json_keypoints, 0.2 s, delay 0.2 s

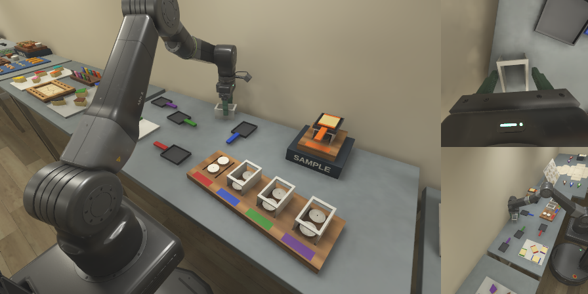R 719 126 44, 0 0 -100, -93 -38 0, 75. Base. Camera 26 -385 512, 60 50 -62, 60 -80 -5
{"arm": {"points": [719.6, 125.6, 164.3, 763.0, 143.6, 44.2, 675.2, 108.0, 44.5]}, "base": [0.0, 0.0, 0.000]}

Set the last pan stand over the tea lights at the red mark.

{"arm": {"points": [718.9, 126.0, 164.1, 752.4, 139.9, 44.0, 684.9, 112.6, 44.1]}, "base": [0.1, 0.0, 0.000]}
